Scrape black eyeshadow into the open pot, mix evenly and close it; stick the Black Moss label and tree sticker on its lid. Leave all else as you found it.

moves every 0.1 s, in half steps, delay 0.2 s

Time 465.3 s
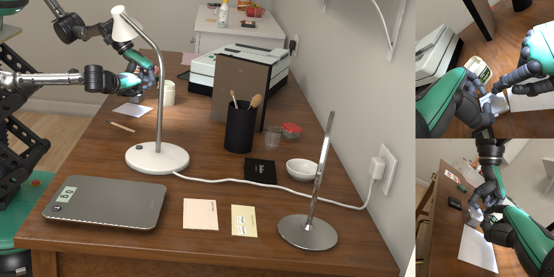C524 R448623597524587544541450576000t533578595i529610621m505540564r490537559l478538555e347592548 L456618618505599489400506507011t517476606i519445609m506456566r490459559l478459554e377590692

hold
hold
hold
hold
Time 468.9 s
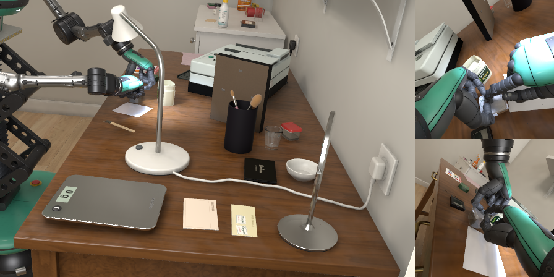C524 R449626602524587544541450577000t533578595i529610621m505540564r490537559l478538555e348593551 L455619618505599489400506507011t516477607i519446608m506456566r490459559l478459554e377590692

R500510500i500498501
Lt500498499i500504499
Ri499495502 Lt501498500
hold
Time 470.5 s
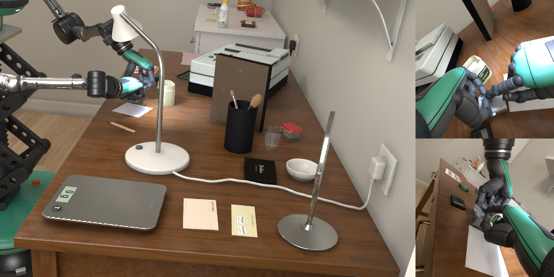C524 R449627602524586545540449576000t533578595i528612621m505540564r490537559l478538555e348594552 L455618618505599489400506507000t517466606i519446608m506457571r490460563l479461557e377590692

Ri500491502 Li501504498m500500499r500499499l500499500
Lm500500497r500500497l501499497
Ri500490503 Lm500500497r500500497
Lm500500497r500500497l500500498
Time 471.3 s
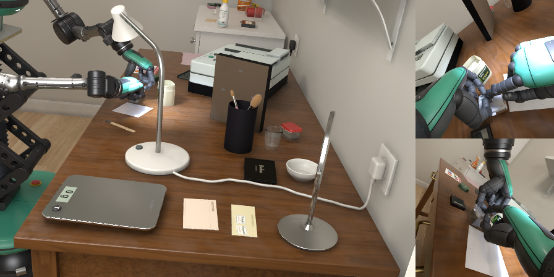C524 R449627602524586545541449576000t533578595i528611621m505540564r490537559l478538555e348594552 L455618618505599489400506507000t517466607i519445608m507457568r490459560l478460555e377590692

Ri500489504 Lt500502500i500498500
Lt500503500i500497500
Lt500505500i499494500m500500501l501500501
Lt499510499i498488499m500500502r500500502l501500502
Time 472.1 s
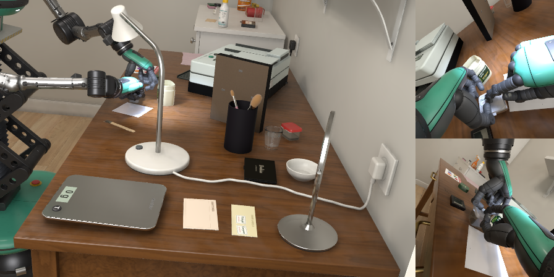C524 R449627602524586545541449576000t533578595i529610621m505540564r490537559l478538555e348594552 L455618618505599489400506507019t517478606i517432608m507457572r490460564l479461558e377590692

L500498500
Lt500499500
L500500500
L498500499
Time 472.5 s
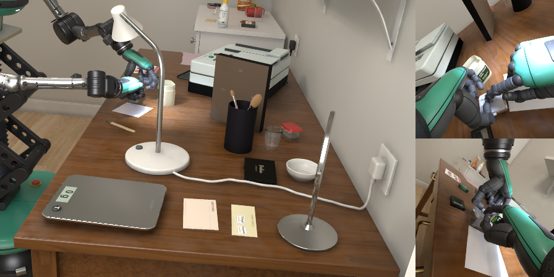C524 R449627602524586545541449576000t533578595i529610621m505540564r490537559l478538555e348594552 L455618618505599489400506507017t517476606i517431608m507457574r490460566l478461559e377590692

hold
Ri498490503
hold
hold
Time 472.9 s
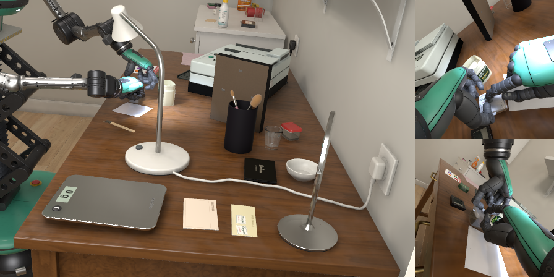C524 R449627602524586545541449576000t533578595i529609621m505540564r490537559l478538555e348594552 L455618618505599489400506507017t517476606i517430608m507457574r490460566l478461559e377590692

hold
hold
hold
Ri499491503
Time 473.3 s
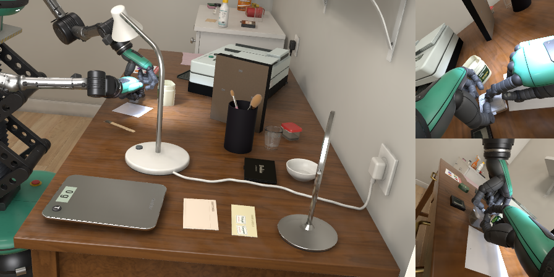C524 R449627602524586545540449576000t533578595i528610621m505540564r490537559l478538555e348594552 L455618618505599489400506507017t517476606i517430608m507457574r490460566l478461559e377590692

hold
hold
Ri500490503
hold
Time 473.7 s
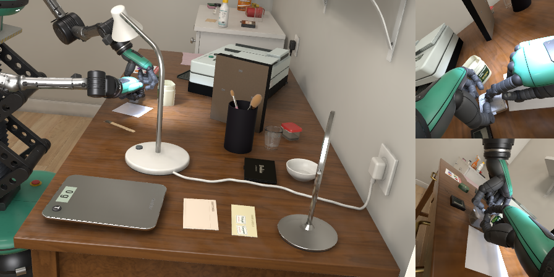C524 R449627602524586545540449576000t533578595i528610621m505540564r490537559l478538555e348594552 L455618618505599489400506507017t517476606i517430608m507457574r490460566l478461559e377590692

hold
hold
hold
hold
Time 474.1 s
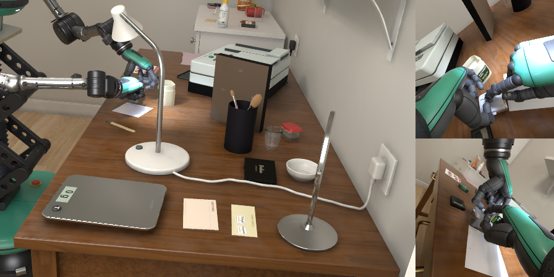C524 R449627602524586545540449576000t533578595i529610621m505540564r490537559l478538555e348594552 L455618618505599489400506507017t517476606i517430608m507457574r490460566l478461559e377590692

hold
hold
hold
Ri499491503
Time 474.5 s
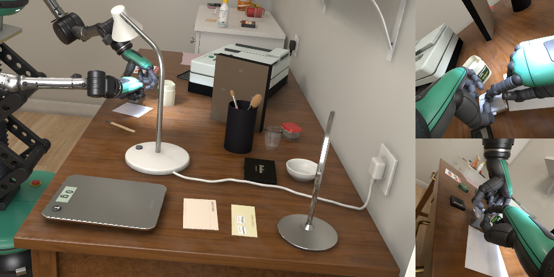C524 R449627602524586545540449576000t533578595i529610621m505540564r490537559l478538555e348594552 L455618618505599489400506507017t517476606i517430608m507457574r490460566l478461559e377590692

hold
hold
hold
hold
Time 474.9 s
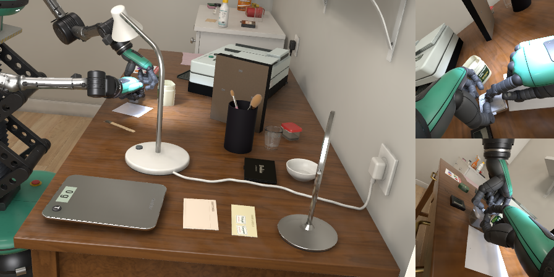C524 R449627602524586545540449576000t533578595i529610621m505540564r490537559l478538555e348594552 L455618618505599489400506507017t517476606i517430608m507457574r490460566l478461559e377590692

hold
hold
hold
hold
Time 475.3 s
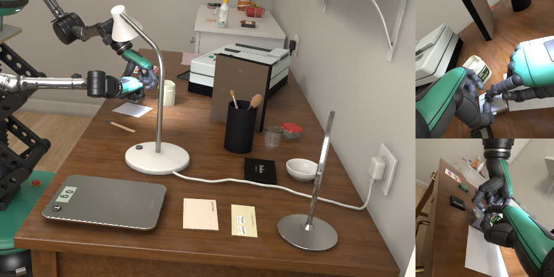C524 R449627602524586545540449576000t533578595i529610621m505540564r490537559l478538555e348594552 L455618618505599489400506507017t517476606i517430608m507457574r490460566l478461559e377590692

hold
L500494504
L498486511
L498476520
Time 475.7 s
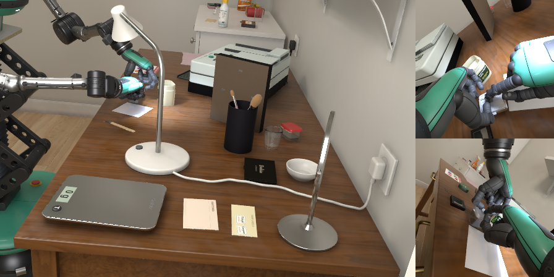C524 R449627602524586545540449576000t533578595i529610621m505540564r490537559l478538555e348594552 L455618618505599489400506507017t517476606i517430608m507457574r490460566l478461559e377590692

L497468526
Ri499490503 L496464530e506496526
L497464533e511490534
L500476521e509492524
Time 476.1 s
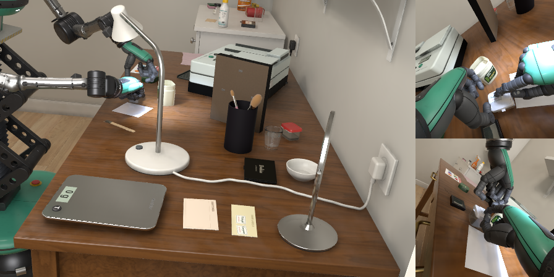C524 R449627602524586545540449576000t533578595i529610621m505540564r490537559l478538555e348594552 L454612622506599489400506507017t517476606i517430608m507457574r490460566l478461559e377590695

hold
hold
hold
Ri499491503
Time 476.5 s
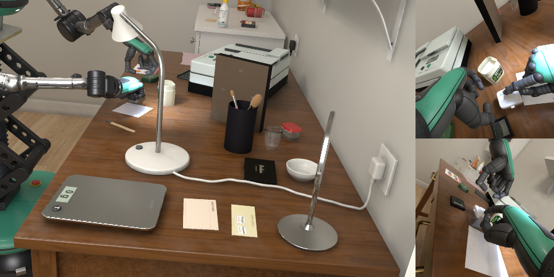C524 R449627602524586545540449576000t533578595i529610621m505540564r490537559l478538555e348594552 L454608626505599489400506507017t517476606i517430608m507457574r490460566l478461559e378589700

hold
hold
hold
hold
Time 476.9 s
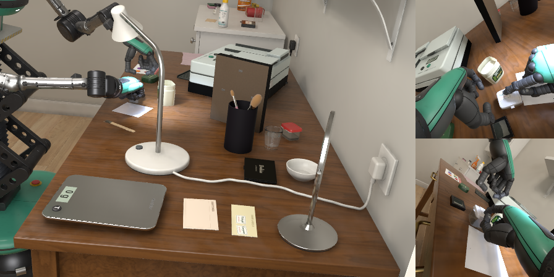C524 R449627602524586545540449576000t533578595i528610621m505540564r490537559l478538555e348594552 L454608626505599489400506507017t517476606i517430608m507457574r490460566l478461559e379589700

hold
hold
hold
Ri500491503
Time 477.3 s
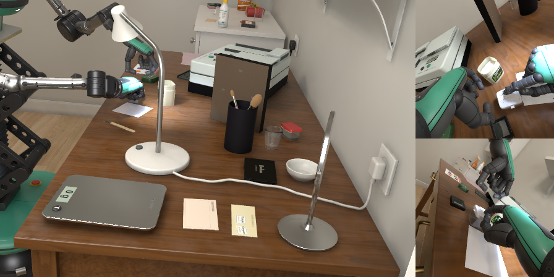C524 R449627602524586545540449576000t533578595i529610621m505540564r490537559l478538555e348594552 L454608626505599489400506507017t517476606i517430608m507457574r490460566l478461559e379589699

hold
R500504500
R498500499
R498498499
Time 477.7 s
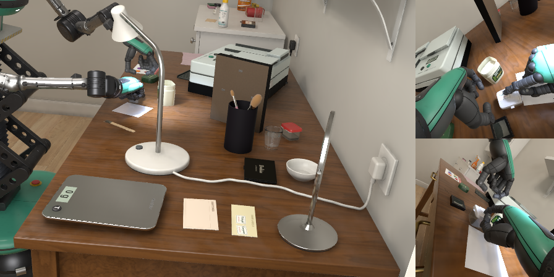C524 R449627602524586545540449576000t533578595i529610621m505540564r490537559l478538555e348594552 L454608626505599489400506507017t517476606i517430608m507457574r490460566l478461559e379589699

R498496499i499492502
R500496500
Ri499495501
hold
